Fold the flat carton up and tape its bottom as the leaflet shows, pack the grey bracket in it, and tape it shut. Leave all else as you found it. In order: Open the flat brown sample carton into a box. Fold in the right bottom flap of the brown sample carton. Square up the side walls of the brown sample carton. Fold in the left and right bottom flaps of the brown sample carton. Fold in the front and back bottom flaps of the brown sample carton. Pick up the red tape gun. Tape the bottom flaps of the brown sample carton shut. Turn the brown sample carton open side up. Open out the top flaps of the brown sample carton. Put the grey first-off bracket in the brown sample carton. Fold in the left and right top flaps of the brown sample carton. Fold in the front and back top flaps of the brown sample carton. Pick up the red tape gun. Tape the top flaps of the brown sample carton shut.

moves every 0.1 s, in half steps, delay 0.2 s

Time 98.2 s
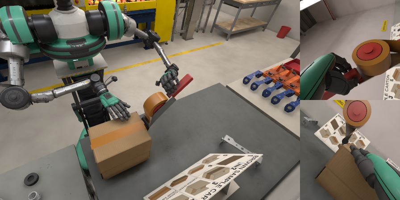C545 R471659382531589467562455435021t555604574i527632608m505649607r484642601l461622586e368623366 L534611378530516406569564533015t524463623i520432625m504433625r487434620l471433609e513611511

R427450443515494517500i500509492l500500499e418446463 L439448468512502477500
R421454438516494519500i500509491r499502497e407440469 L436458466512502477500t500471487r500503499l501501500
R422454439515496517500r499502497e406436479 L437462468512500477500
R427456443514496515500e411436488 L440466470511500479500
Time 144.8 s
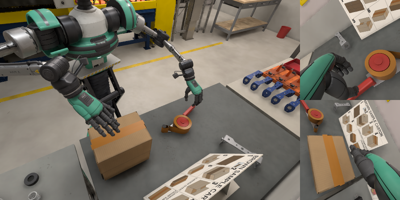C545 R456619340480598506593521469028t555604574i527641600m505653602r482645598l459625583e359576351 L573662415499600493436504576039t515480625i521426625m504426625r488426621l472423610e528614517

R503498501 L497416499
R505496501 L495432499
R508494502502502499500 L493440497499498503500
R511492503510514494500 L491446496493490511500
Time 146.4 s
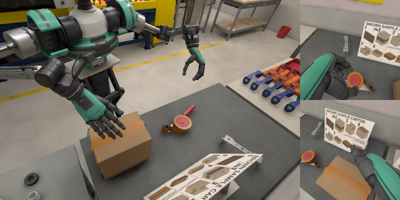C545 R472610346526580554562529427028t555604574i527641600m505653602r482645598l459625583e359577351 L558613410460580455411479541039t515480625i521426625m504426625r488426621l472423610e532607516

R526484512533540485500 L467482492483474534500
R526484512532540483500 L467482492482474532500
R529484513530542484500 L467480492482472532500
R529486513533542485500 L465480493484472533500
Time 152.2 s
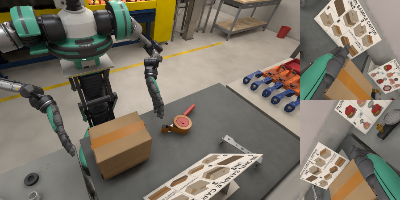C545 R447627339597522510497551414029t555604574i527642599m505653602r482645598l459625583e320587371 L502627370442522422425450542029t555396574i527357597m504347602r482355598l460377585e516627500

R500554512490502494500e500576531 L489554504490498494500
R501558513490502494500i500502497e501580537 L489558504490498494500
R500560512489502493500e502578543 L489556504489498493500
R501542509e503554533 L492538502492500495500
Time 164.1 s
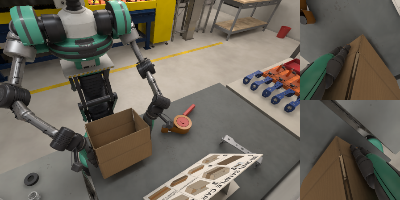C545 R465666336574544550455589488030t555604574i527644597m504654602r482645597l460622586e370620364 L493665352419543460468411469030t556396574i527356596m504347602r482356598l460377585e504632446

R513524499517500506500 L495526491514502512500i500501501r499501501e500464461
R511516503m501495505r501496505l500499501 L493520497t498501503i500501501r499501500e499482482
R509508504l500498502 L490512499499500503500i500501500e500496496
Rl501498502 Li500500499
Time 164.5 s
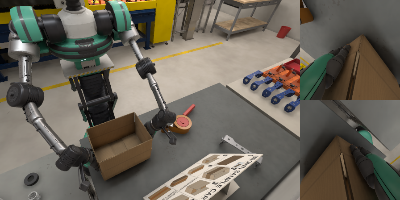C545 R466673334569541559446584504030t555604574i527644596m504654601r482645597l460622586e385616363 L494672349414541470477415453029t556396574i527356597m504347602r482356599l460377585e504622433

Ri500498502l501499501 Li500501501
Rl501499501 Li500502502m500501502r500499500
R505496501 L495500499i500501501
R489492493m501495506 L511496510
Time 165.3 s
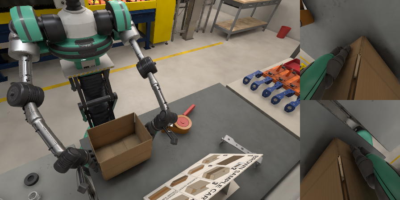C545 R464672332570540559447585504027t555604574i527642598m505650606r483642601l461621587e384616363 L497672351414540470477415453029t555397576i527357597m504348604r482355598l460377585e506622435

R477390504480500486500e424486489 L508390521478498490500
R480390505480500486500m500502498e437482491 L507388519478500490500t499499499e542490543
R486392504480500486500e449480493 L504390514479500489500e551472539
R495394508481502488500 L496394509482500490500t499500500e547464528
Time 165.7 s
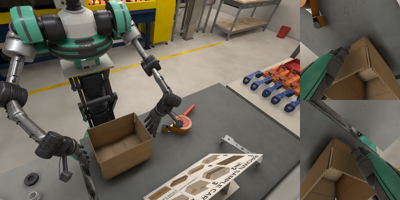C545 R458654332574542552454588494029t555604574i527643597m504652603r482644598l461622586e368615361 L500654355417542463471411464029t556396575i527356597m504347602r483355598l460377585e512625445

R503396512485500490500 L489396504483500491500e539460514
R507396517486500492500 L485398502484500493500t501500500e531460505
R509406515488500491500 L484406500484500493500e521466497
R508440509491500493500 L488440500
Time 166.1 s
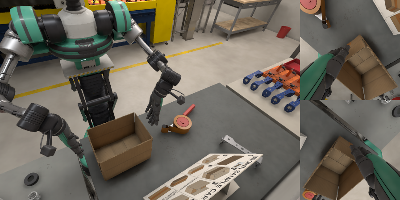C545 R457632333578543546461590482029t555604574i527643597m504653602r482644598l461622586e360611359 L499632357421543457464410475029t554396575i527356597m504347602r483355598l460377585e521619451

L495476499
hold
hold
R500500500
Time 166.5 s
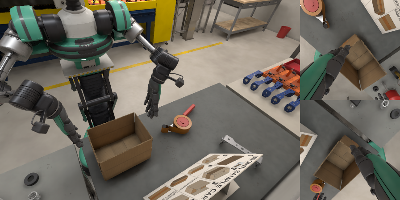C545 R458619335580543543464590476029t555604574i527643597m504653602r482644598l461622586e360607358 L497619357422543454461410482029t556396574i527356597m504347602r483355598l460377585e524614450

hold
R498498501
R498498501
hold
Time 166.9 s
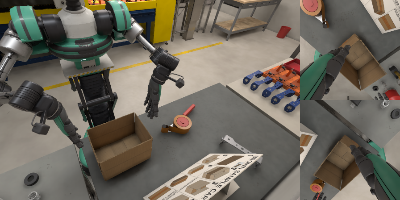C545 R458619335580543543464590477029t555604574i527643597m504653602r482644598l461622586e360607358 L497619357422542454462409482029t556396574i527356597m504347602r483355598l460377585e524614450

hold
R537502522515498502500 L468500473487498498500
R576506546529496506500 L436502447476496495500
R599508557536494506500 L416504433470496497500
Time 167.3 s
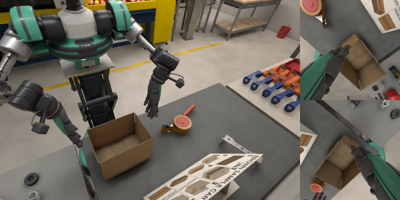C545 R460619336579541545464591480029t555604574i527643597m504653602r482644598l461622586e362608358 L495619355422541453461409484029t556396574i527356597m504347602r483355598l460377585e523615450

R597510554535496507500 L420506431470496497500
R588520550532496507500 L426514437470496497500
R572534543528496504500 L435530450475496496500
R544562527518498503500 L458560469485496498500
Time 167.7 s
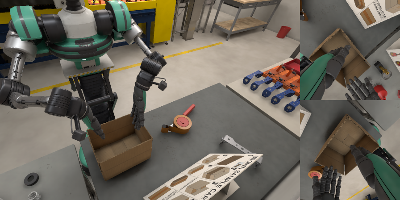C545 R478621346576534556460592499029t555604574i527643597m504653602r482644598l461622586e378608358 L481620343424534444460409500029t556396574i527356597m504347602r483355598l460377585e518619445

R518582515 L481582483493498500500
R498578515 L501580486
R487556524 L512556477
R478528537 L521528464
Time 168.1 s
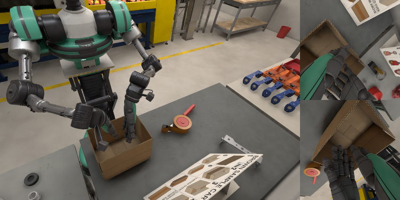C545 R485636352574529560458591508029t555604574i527643597m504653602r482644598l461622586e387613362 L474634336425529440459409508029t556396574i527356597m504347602r483355598l460377585e511626446

R471510545 L525510455e498482469
R471504545 L526506454e497478467
R475510540r498500500 L525508460i502503503
R486510527r496502498 L518508475i503503503
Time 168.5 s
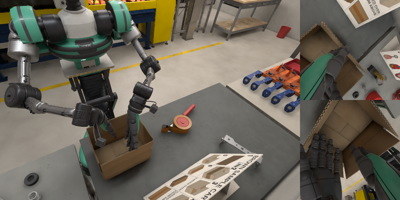C545 R480639360575529560459591507029t555604574i527643597m504653602r487643599l461622586e379619364 L479638328425529440459409507029t556396574i522357598m504347602r483355598l460377585e510624441

R494508513r492503498 L509506488i505498497
Rr490503498 L504502495i507496495
Rr489503496 Li508496495
R502500496r489502497 L501500502i510495494
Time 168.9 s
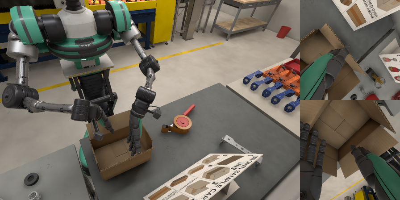C545 R479640364574529560459591506029t555604574i527643597m504653602r490642601l461622586e377620365 L480639325425529440459409506027t556396574i519361601m504347602r483355598l460377585e509622439

R516484472r489503496 L488484526i511494494
R530462449r490504494 L474462550i511494494
R528428453r490505493 L476428549i511496496
R515404470500502500500r496505493e527448475 L488406535i505500499
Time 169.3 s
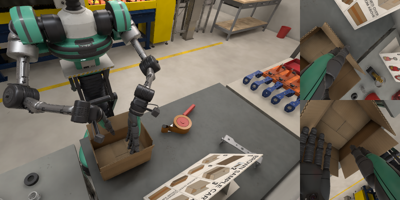C545 R480638360574529560459591507029t555604574i527643597m504653602r483642601l461622586e378619364 L478637328426529440459409506029t556396574i525356596m504347602r483355598l460377585e509623440

R487404470491504493500r502503497 L509404534505504504500i498502503
R462420460480506486500r505503497 L528422546511504510500i495502503
R442436449471508478500 L546440561515504514500
R435448445466506474500 L556452567518506515500i498501501
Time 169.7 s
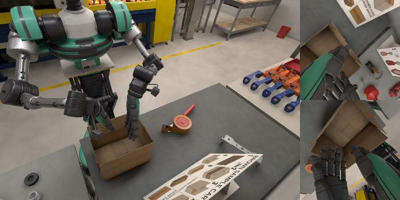C545 R481621352576529558461592504029t555604574i527643597m504653602r479646597l461622586e384610360 L478620336425529441460408505030t556396574i530355595m504347602r483355598l460377585e513621442

R440464454465504477500 L552466560516512511500
R449476465465498481500 L542478547511516507500i499500500
R454484474470484488500 L534488538499526494500
R454488474475472496500 L530492535485536483500
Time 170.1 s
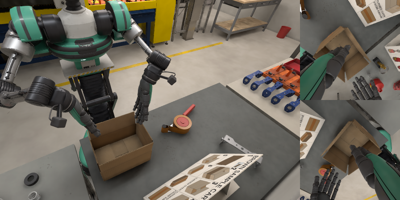C545 R469612342583529548476596483029t555604574i527643597m504653602r482647595l461622586e369609358 L488612348420529448468405497029t556396574i527357597m504347602r483355598l460377585e519617446

R453494479476466503500 L528494535480542477500
R453498484476466503500 L526498536479544476500
R454502490476466503500 L524502537479544476500
R456502493476466503500 L521506536479542476500
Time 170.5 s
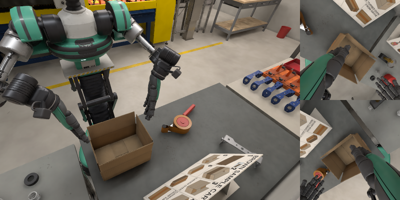C545 R459610338574537557484591461029t555604574i527643597m504653602r482647595l461622586e361607358 L494611356413535466459410514029t556396574i527356597m504347602r483355598l460377585e523615450

R462504495476466503500 L517506532479542476500
R465504495474466504500 L514504527479542476500
R465504495475466505500 L513504525479542476500
R465502495477464504500 L513506525479542476500
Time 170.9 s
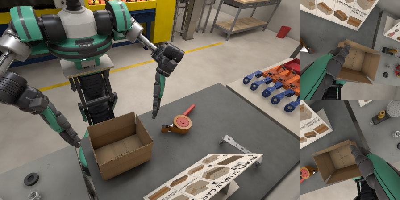C545 R449612336556551566496581441029t555604574i527643597m504653602r482647595l461622586e356604357 L498612364413548489452424544029t556396574i527356597m504347602r483355598l460377585e527613456

R465504495476466503500 L513506525479542476500
R466504497476466503500 L511504526479542476500
R464504498474466504500 L511504526479542476500e512490523
R464502498476466503500 L511504526479542476500
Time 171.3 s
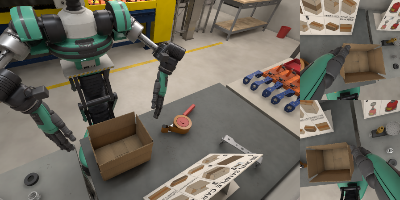C545 R443613335540562567508571430029t555604574i527643597m504653602r482647595l461622586e354603357 L501614369420560503456439566029t556396574i527356597m504347602r483355598l460377585e528613458

R464504498476466503500 L511504526479542476500
R466504497476466503500 L509506527479542476500
R464504498474466504500 L509506527479542476500
R464504498474466504500 L510506529479542476500
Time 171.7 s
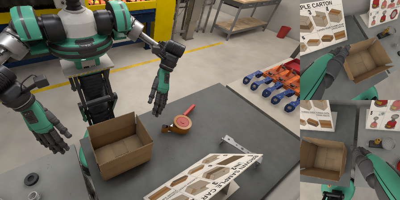C545 R434614335523574563525558423029t555604574i527643597m504653602r482647595l461622586e349601358 L504615375435575515470457585029t556396574i527356597m504347602r483355598l460377585e530611463

R465504500476466503500 L510504529479542476500
R464504498477466504500 L510504529479542476500
R463504501477466504500 L510506529479542476500
R463504501476466503500 L510506529479542476500
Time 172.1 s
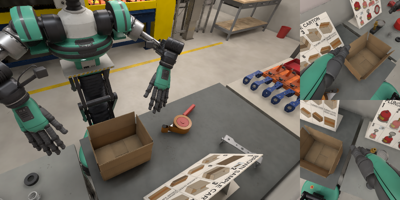C545 R427616334507585552543545422029t555604574i527643597m504653602r482647595l461622586e343599360 L507617381455587518491475596029t556396574i527356597m504347602r483355598l460377585e532610469

R463504501476466503500 L508506530479542476500
R462506499476466503500 L508506530480542477500
R462504499474466504500 L509506532480542477500
R462506499474466504500 L509508532479542476500
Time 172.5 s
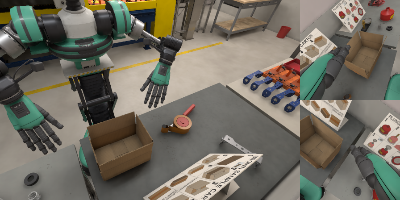C545 R419617333494593537560533427029t555604574i527643597m504653602r482647595l461622586e335597363 L509619387476596514517490598029t556396574i527356597m504347602r483355598l460377585e533610476

R463506501476466503500 L509508532479542476500
R464506503479468503500 L510508529480540477500
R477502500485480502500 L507504519487526487500
R491500501494492501500
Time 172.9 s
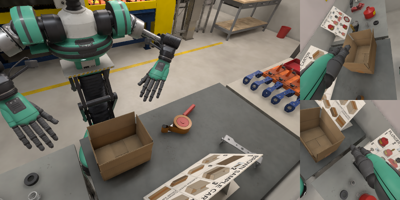C545 R410619333484598515577522441029t555604574i527643597m504653602r482647595l461622586e324593369 L513621393498600502548499588029t556396574i527356597m504347602r483355598l460377585e533608488

R500500500500498500500
hold
hold
hold
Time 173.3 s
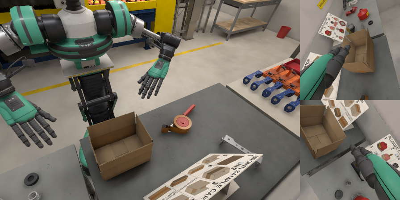C545 R409619333483598512580520443029t555604574i527643597m504653602r482647595l461622586e322591370 L513621394500600500552500586029t556396574i527356597m504347602r483355598l460377585e533608489

Lt510508504i499505505m500502502
R500498500 Lt523533520i498511512m500513511r501505505l501501501
Lt514562538i496526521m500523517r502515513l503503504
Lt479585545i496527520m500531518r504527519l507509511
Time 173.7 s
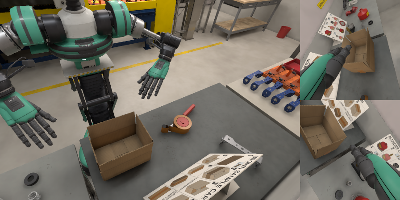C545 R409619333483598512580521443029t555604574i527643597m504653602r482647595l461622586e322592370 L513621394500600500552500586031t561400577i526359600m504348603r483355598l460377585e533608489

Lt441585530m500527512r504530517l510516515
Lt450555512i498514507m500520507l508512510
Lt468528498m500513502r501511504l504506505
Lt487510497l501503502
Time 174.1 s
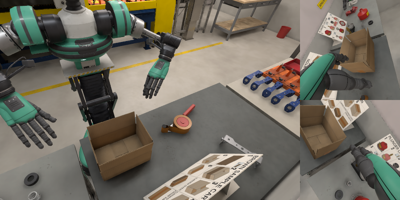C545 R409619332483598512580521443029t555604574i527643597m504653602r482647595l461622586e323592370 L513621394500600500552500586095t536495626i522387621m504384624r487386619l469389598e533608489

Ll501501501
B499502497
B498505493
B496510488
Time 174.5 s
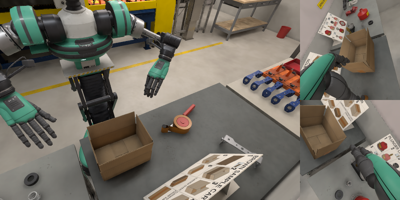C545 R409619333483598512580521443029t555604574i527643597m504653602r482647595l461622586e323592370 L513621394500600500552500586096t515512623i521394624m504393625r488393621l471395602e533608489

B494514483
B492519478
B491522473
B489526469
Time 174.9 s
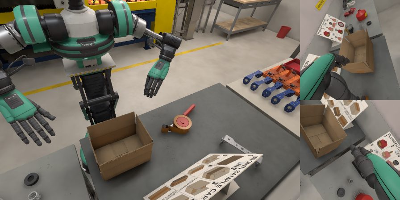C545 R406619338484598513577521439029t555604574i527643597m504653602r482647595l461622586e322592380 L514621394500600500556500583096t515512623i521394624m504393625r488393621l472395602e538608488

B488530464
B486534460
B486537456
B484539452
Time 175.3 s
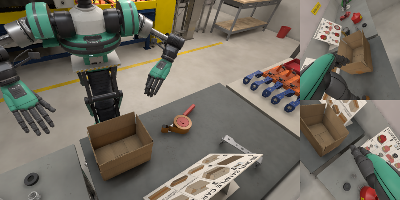C545 R403619347485598514572521433029t555604574i527643597m504653602r482647595l461622586e323592393 L515621395500600500562500578096t515512623i521394624m504393625r488393621l472395602e546608487

B484542449
B482545446
B482547444
B481549442
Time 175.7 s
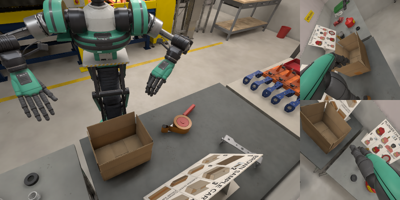C545 R400619366487598516560520423029t555604574i527643597m504653602r482647595l461622586e329592427 L518621395500600500574500567096t515512623i521394624m504393625r488393621l472395602e564608481

B481550441
B481551439
B481551438
B481552438
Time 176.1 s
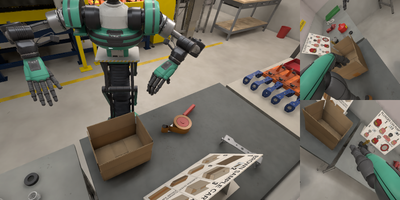C545 R400619384490598518548520415029t555604574i527643597m504653602r482647595l461622586e336592451 L521621396500600500583500556096t515512623i521394624m504393625r488393621l472395602e577608474

B480551439
B481551439
B481550440
B482549442
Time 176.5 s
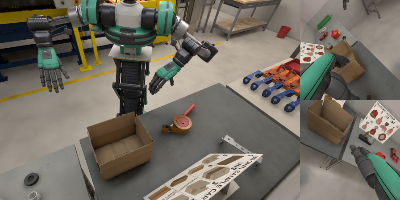C545 R403619405493598519533521408029t555604574i527643597m504653602r482647595l461622586e352592481 L524621395500600500591500541096t515512623i521394624m504393625r488393621l472395602e593608463

B482547444
B483545446
B483543449
B484540452
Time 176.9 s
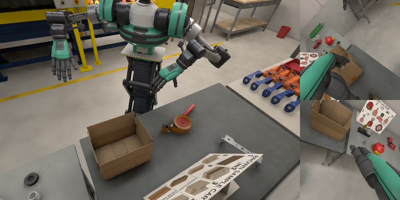C545 R409619423496598520517520404029t555604574i527643597m504653602r482647595l461622586e371592508 L527621394500600500597500525096t515512623i521394624m504393625r488393621l472395602e606608450

B485537455
B487533459
B488530464
B489527468
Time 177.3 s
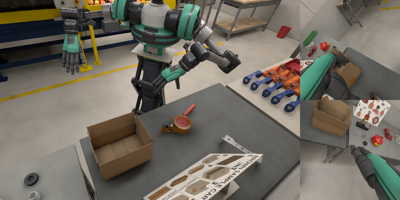C545 R417619438499598520504520402029t555604574i527643597m504653602r482647595l461622586e391592527 L529621393500600500599500512096t515512623i521394624m504393625r488393621l472395602e615608437

B490523473
B492519477
B494514482
B496510487
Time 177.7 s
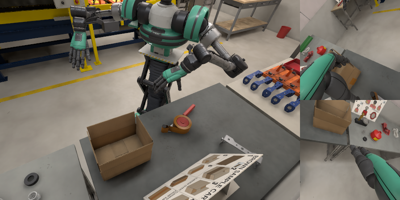C545 R422619446501598521495521402029t555604574i527643597m504653602r482647595l461622586e406592539 L531621392500600500600500503096t515512623i521394624m504393625r488393621l472395602e620608428

B497506493
hold
hold
hold
